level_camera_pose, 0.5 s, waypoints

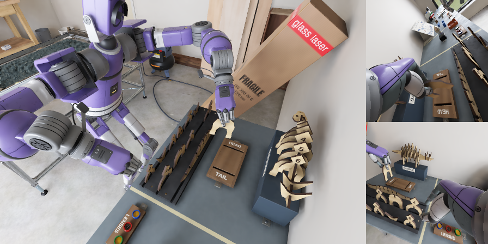R -157 464 316, 20 91 37, 88 0 -47, 14, tips 14 26 125, 15 67 125, 6 43 74, -10 40 66. L 140 492 497, 20 97 -13, 11 11 99, 0, tips 15 -35 124, 17 -51 125, 6 -45 65, -10 -42 58. Base. Camera 640, -2 70 72, 100 2 0
R461616329520591537588500453014t500500500i500500500m500500500r500500500 L535623374520597487511511599000t500500500i500500500m500500500r500500500 B500500500

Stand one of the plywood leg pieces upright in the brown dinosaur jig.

L548638372524595480543508590000t501491497i501505498
